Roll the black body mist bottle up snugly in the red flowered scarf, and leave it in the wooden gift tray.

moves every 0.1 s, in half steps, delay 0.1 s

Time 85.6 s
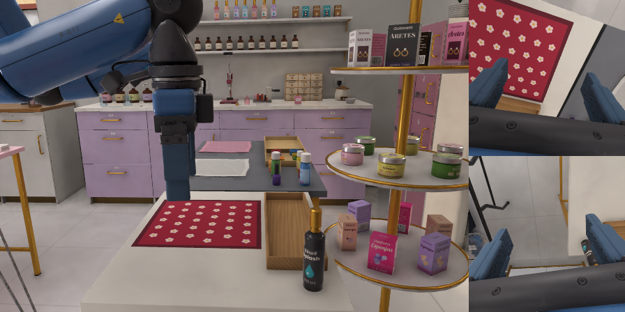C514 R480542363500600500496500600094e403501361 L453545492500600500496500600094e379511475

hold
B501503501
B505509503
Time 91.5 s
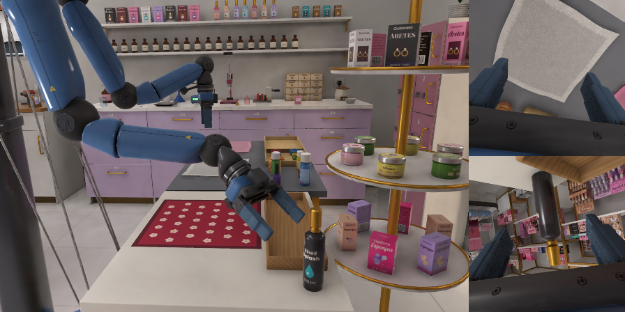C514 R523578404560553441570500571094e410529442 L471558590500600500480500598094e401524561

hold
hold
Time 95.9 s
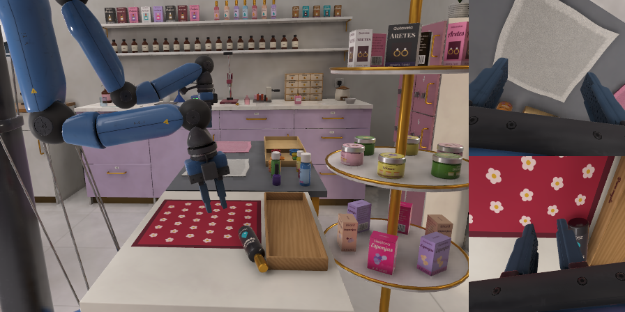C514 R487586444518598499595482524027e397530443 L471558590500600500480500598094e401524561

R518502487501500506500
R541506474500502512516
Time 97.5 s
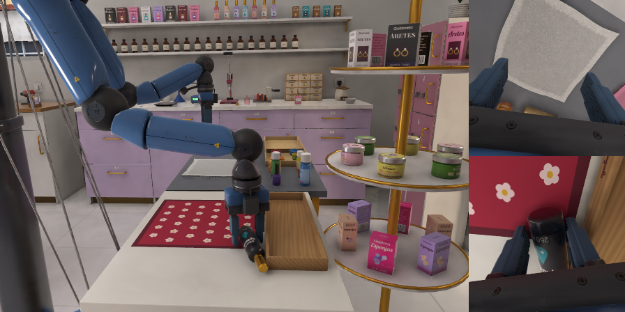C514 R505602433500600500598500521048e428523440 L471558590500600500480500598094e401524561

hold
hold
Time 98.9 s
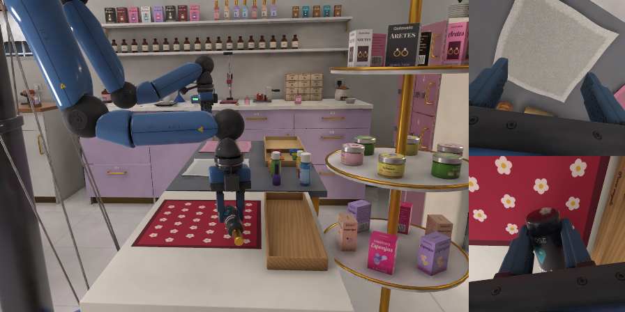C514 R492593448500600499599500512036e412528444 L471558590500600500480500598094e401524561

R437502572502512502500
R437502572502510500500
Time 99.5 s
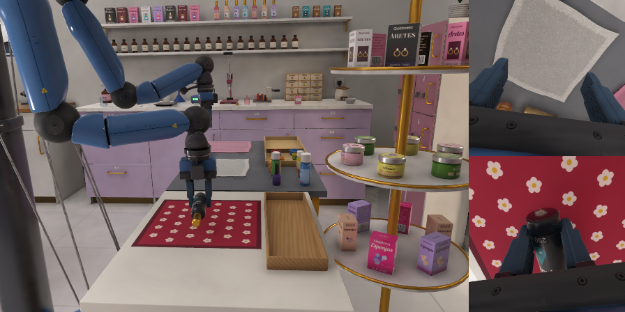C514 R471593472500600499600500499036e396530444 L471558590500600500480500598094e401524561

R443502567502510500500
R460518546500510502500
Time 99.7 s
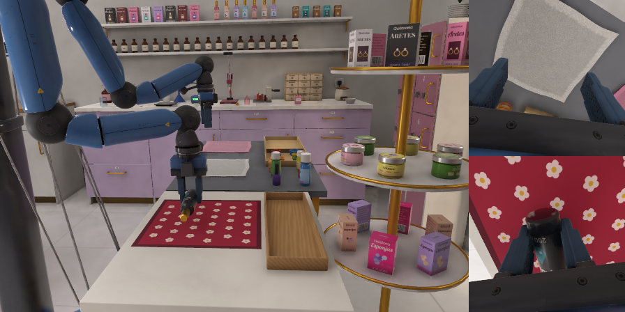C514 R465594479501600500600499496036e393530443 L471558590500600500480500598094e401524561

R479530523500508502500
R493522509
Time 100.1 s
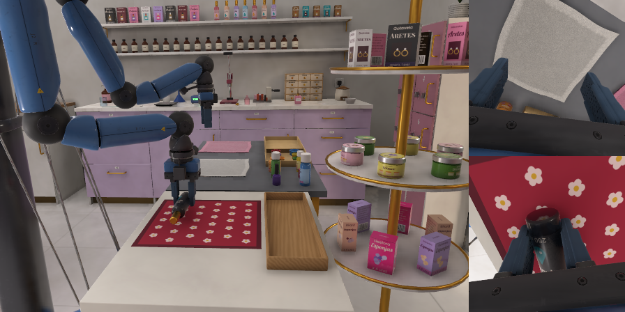C514 R462598483500600500600500492036e393530443 L471558590500600500480500598094e401524561

hold
R500506500
R500514500
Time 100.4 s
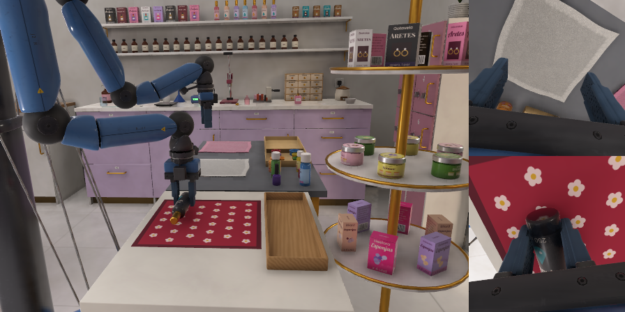C514 R462598483500600500600500492036e393530443 L471558590500600500480500598094e401524561

R500518500
R500516500500500500522
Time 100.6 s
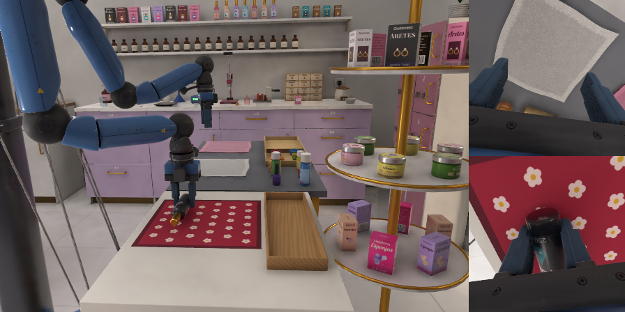C514 R462600483500600500600500492036e393530444 L471558590500600500480500598094e401524561

R500508500
hold
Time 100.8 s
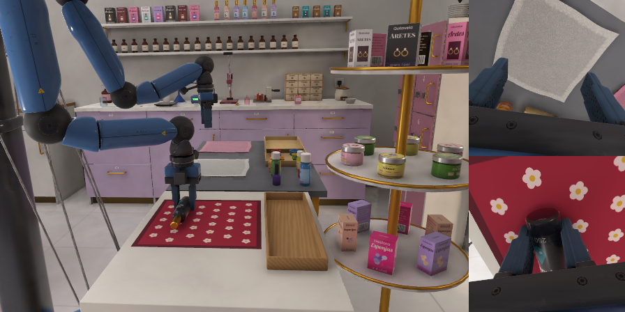C514 R462602483500600500600500492037e393530444 L471558590500600500480500598094e401524561

R500500500
hold
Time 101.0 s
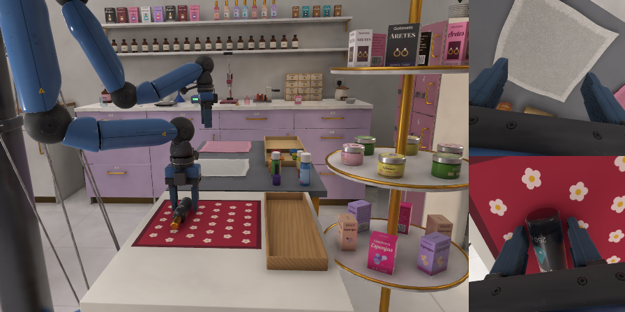C514 R462602483500600500600500492058e393530444 L471558590500600500480500598094e401524561

hold
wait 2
R498472498
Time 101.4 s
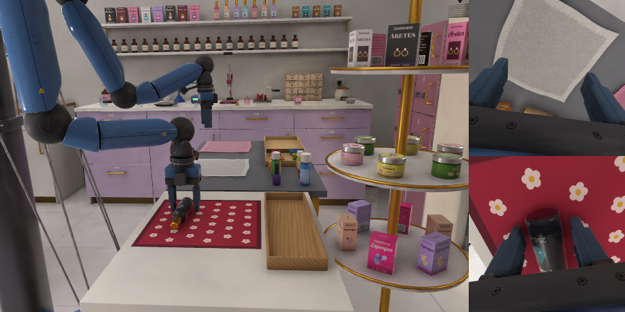C514 R462602483500600500600500492058e393530444 L471558590500600500480500598094e401524561

R492448497500500500492
R464454485
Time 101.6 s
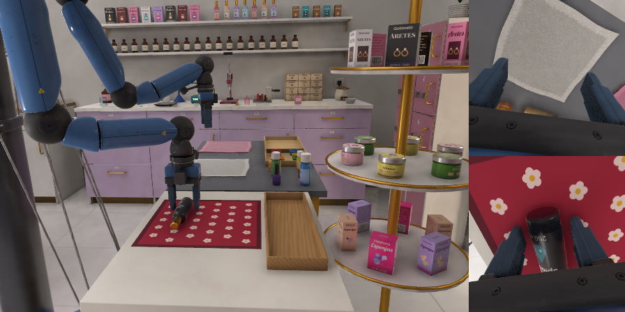C514 R462598482500600500600500492058e392530443 L471558590500600500480500598094e401524561

R431474471500500500483
R417502467
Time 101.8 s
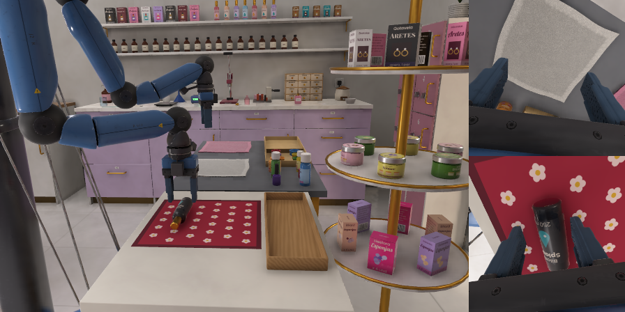C514 R457594480500600500600500492058e385530439 L472558591500600500480500598094e401524561

R421526471500500500478
R445542484
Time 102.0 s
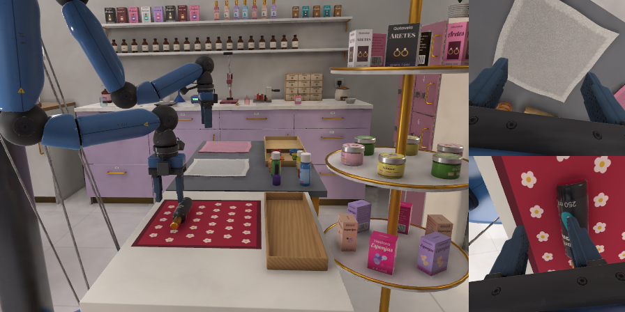C514 R447595477500600500600500492037e378529434 L471558590500600500480500598094e401524561

R473546496
R490538501
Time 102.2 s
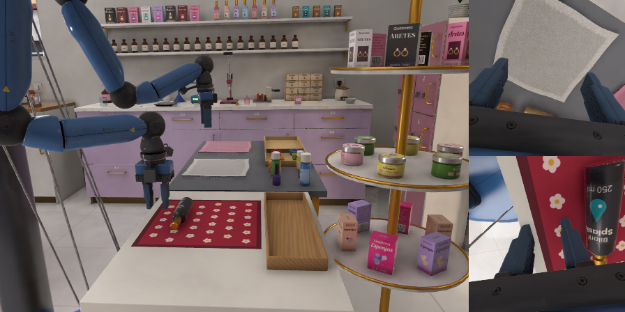C514 R442600475500600500600500492036e376528433 L471558590500600500480500598094e401524561

R498524500500500500464
R498512500
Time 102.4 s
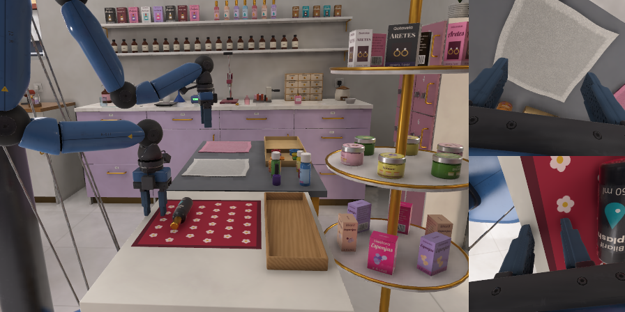C514 R442604476500600500600500492029e376528433 L471558590500600500480500598094e401524561

R492506499
R486506498
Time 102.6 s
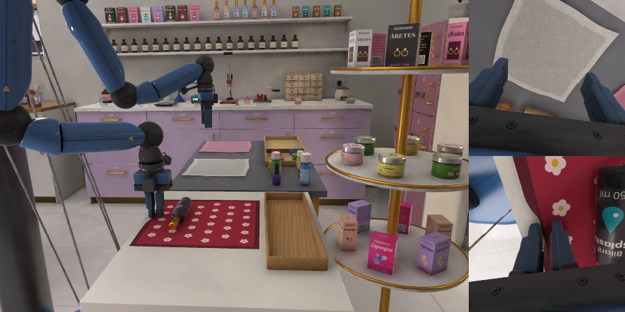C514 R442604476501600500600499492002e376528432 L472558591500600500480500598094e401524561

R484506498
R484506498
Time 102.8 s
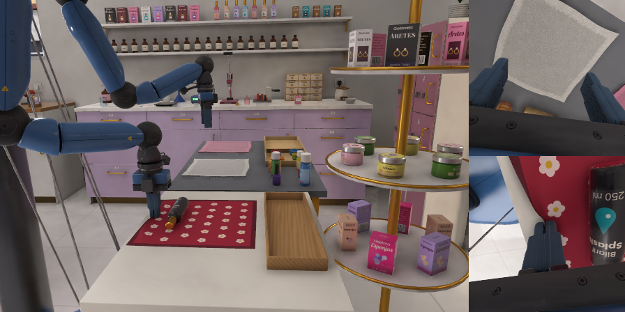C514 R441604476501600500600499492002e375528432 L471558590500600500480500598094e401524561

R482506499
R480506499
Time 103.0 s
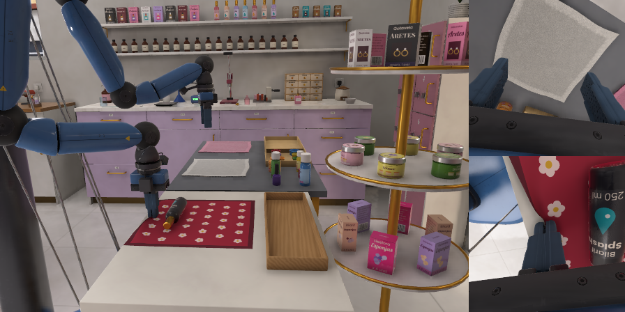C514 R439604476501600500600499492002e375528431 L471558590500600500480500598094e401524561

R478504499
R474502500
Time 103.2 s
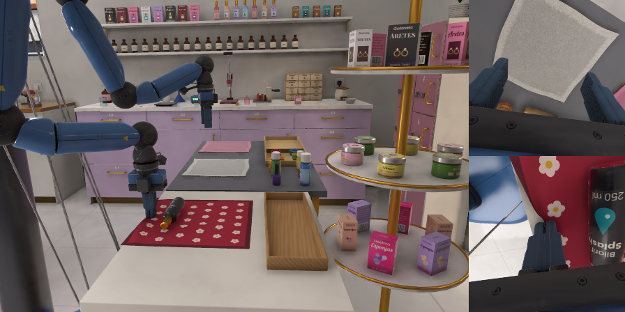C514 R438604476501600500600499492002e374528430 L471558590500600500480500598094e401524561

R472500500
R474494502
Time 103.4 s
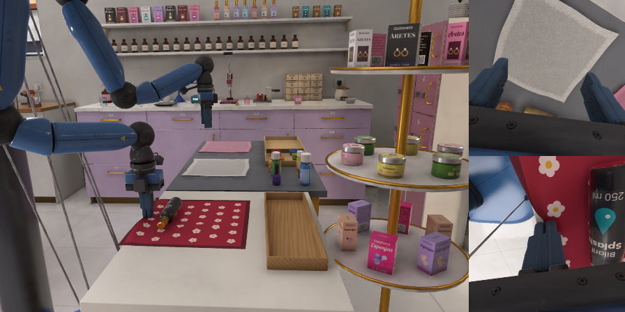C514 R435604476501600500600499492002e373527428 L471558590500600500480500598094e401524561

R480490501
R490494499
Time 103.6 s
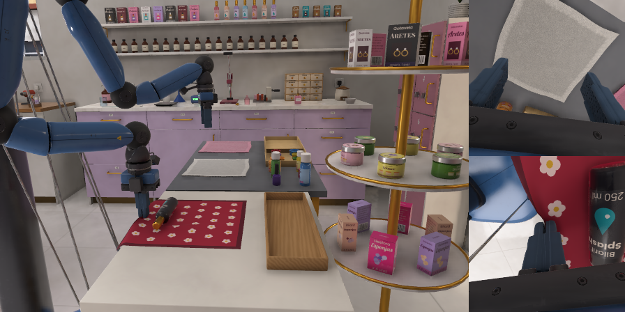C514 R432603476501600500600499492002e372527426 L471558590500600500480500598094e401524561

R496498501
hold
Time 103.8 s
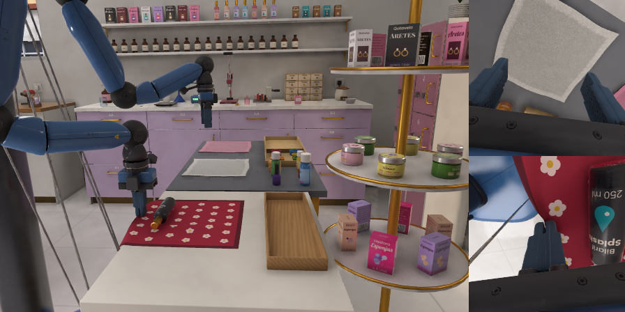C514 R431602476500600500600500492002e372527426 L471558590500600500480500598094e401524561

hold
hold
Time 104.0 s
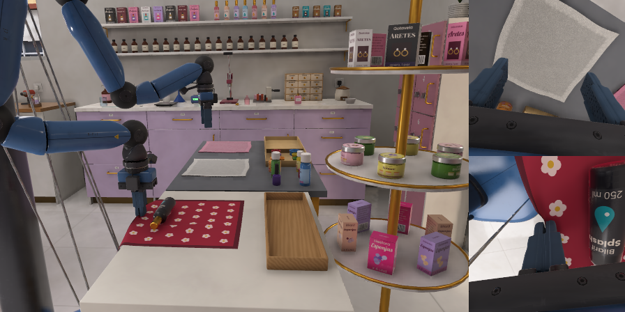C514 R431602476500600500600500492002e372527426 L471558590500600500480500598094e401524561

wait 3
R514482498
R528466498
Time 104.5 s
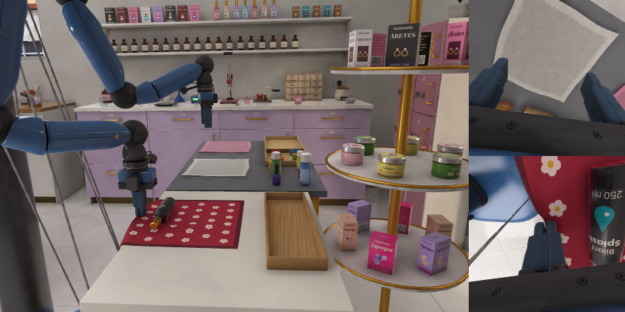C514 R432602476500600500600500492002e372527426 L471558590500600500480500598094e401524561

R538462499
R544462498
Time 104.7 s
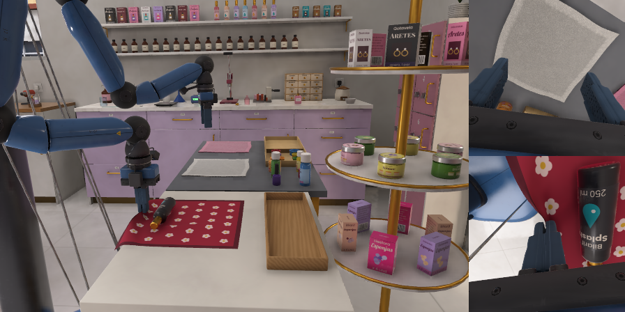C514 R435598476500600500600500492002e373527429 L471558590500600500480500598094e401524561

R550468497
R554476494
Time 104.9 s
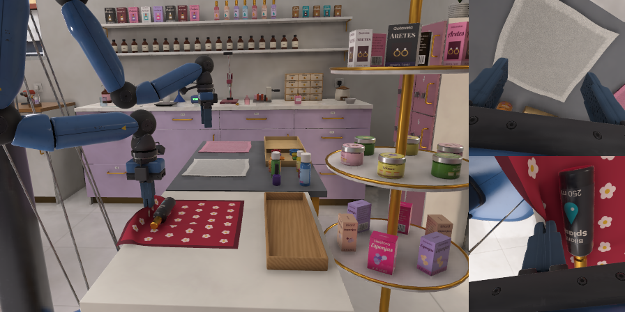C514 R441594476500600500600500492002e375528432 L471558590500600500480500598094e401524561

R558488494
R560498496
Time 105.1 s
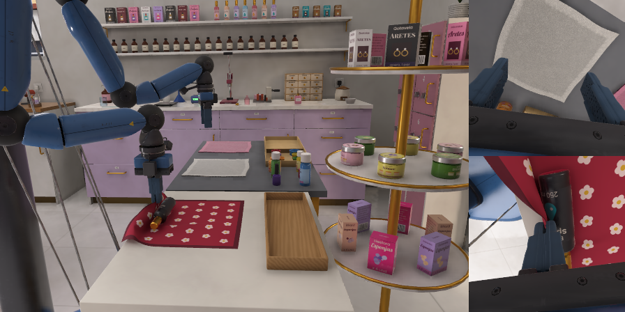C514 R447591475500600500600500492002e379529436 L471558590500600500480500598094e401524561

R560502496
R560504496
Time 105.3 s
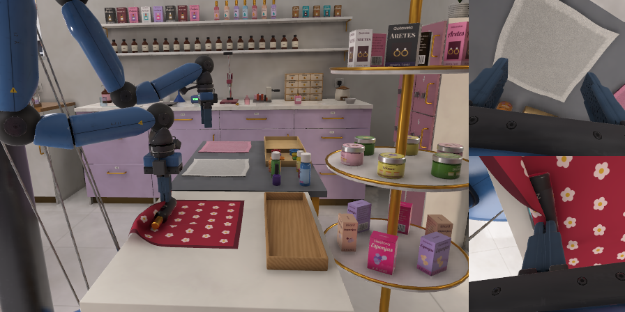C514 R453592475500600500600500492002e384530439 L471558590500600500480500598094e401524561

R554512496
R544520496
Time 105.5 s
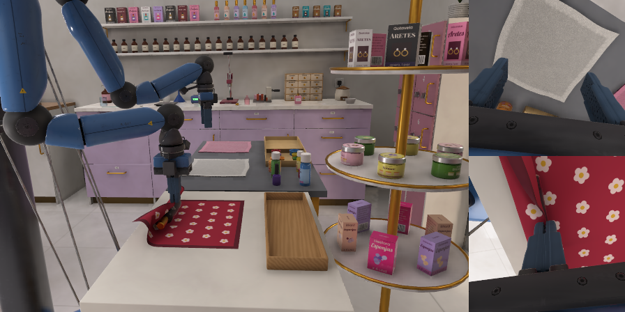C514 R460592474500600500600500492002e388530441 L471558590500600500480500598094e401524561

R530528498
R518530499500500500520
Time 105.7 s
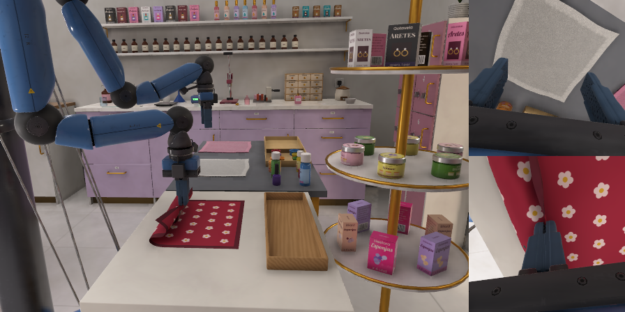C514 R464595474500600500600500492002e392530443 L471558590500600500480500598094e401524561

R508520499
hold
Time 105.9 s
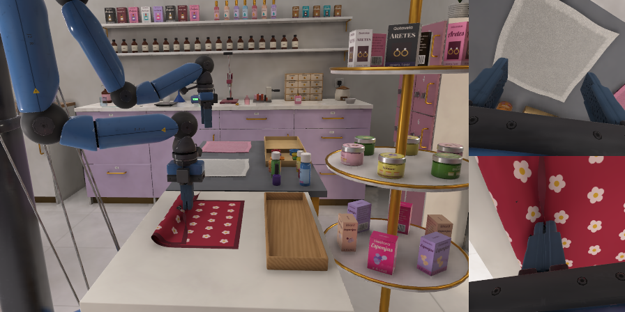C514 R466598474500600500600500492002e393530443 L471558590500600500480500598094e401524561

R500500500
hold
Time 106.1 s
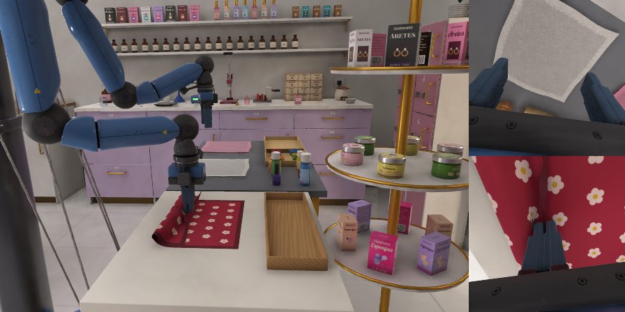C514 R466599474500600500600500492015e393530443 L471558590500600500480500598094e401524561

hold
R500496500
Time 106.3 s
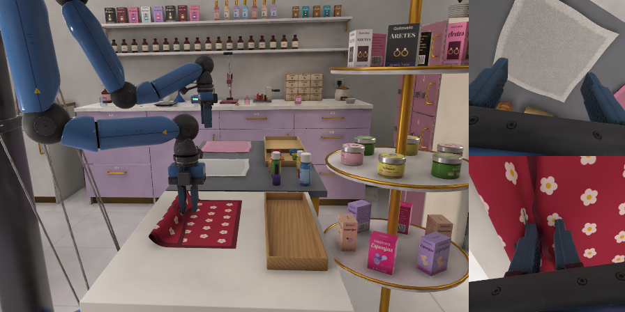C514 R466599474500600500600500492022e393530443 L471558590500600500480500598094e401524561

R508478499
R512460498
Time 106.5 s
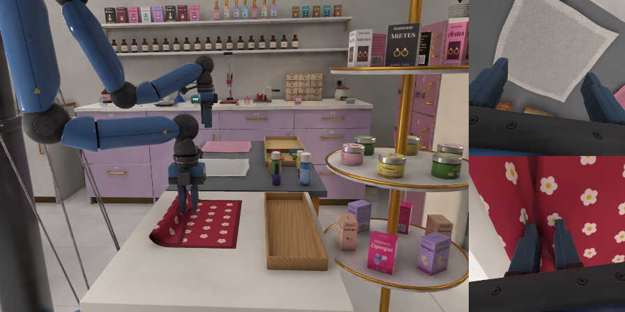C514 R466598474500600500600500492022e393530443 L471558590500600500480500598094e401524561

R490454501
R460460504
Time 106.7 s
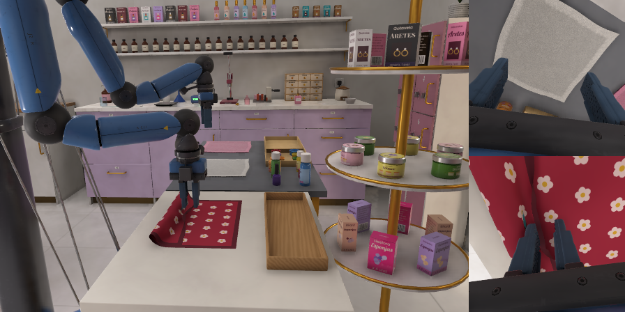C514 R467593474500600500600500492022e392530443 L471558590500600500480500598094e401524561

R434478505
R422496505
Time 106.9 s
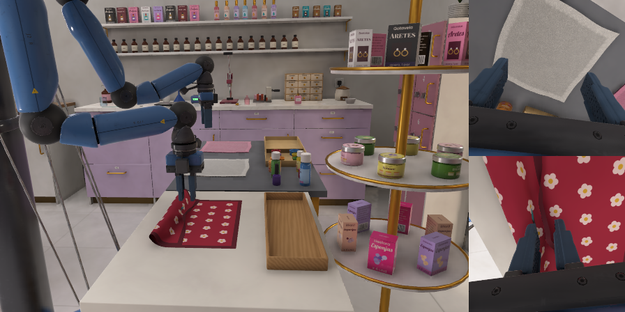C514 R462589474500600500600500492022e387530441 L472558590500600500480500598094e401524561

R428504504
R448504503
